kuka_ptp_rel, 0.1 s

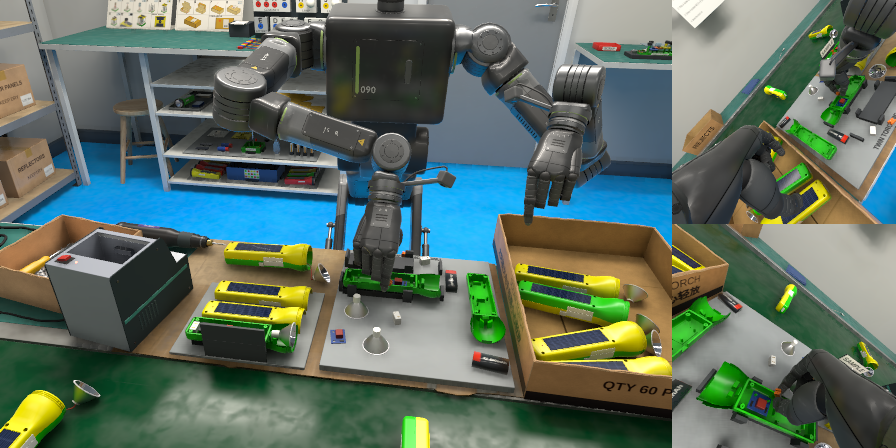R joints 89 12 -102 91 45 -78 98, 534 20 798, 1 2 -100, 99 -14 0, 0, tips 15 37 125, 16 58 126, 6 44 71, -10 41 63, -22 39 57. L joints 36 41 -5 121 56 -99 7, 458 271 919, 0 0 -100, -91 42 0, 39, tips 15 -10 124, 15 -83 125, 6 -44 74, -10 -40 66, -22 -39 60. Torso joints 232. Camera 1252 2 1322, -86 -9 -50, -10 99 1

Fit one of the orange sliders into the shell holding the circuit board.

R: GRIP(2.2)
R: SET_thumb({thumb_x -0.2, thumb_y -1.2, thumb_z 0.0})
R: SET_index({index_x -0.5, index_y 1.2, index_z 0.1})
L: GRIP(38.5)
